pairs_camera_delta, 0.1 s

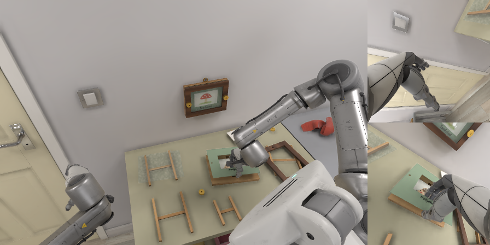R 223 205 1037, 2 79 62, -8 -62 78, 38, tips 14 23 134, 26 77 136, 7 78 135, -11 46 61. L -382 234 834, -55 63 55, 18 73 -66, 104, tips 9 10 133, 25 -112 135, 7 -113 135, -11 -113 131. Base. Camera 898, -4 -76 -65

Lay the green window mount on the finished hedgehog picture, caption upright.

R: position x=+0 y=+0 z=+0 rotation rx=+0.5 ry=+0.0 rz=-0.1 grip=-15 thumb thumb_x=+0 thumb_y=+8 thumb_z=-1 index index_x=+0 index_y=-3 index_z=-1 middle middle_x=+0 middle_y=-4 middle_z=-1 ring ring_x=+0 ring_y=+0 ring_z=+0 | L: position x=+0 y=+0 z=+0 rotation rx=-0.1 ry=-0.1 rz=+0.1 thumb thumb_x=+0 thumb_y=+0 thumb_z=+0 index index_x=+0 index_y=+0 index_z=+0 middle middle_x=+0 middle_y=+0 middle_z=+0 ring ring_x=+0 ring_y=+0 ring_z=+0 | base forward=+0 left=+0 turn_left=+0.0
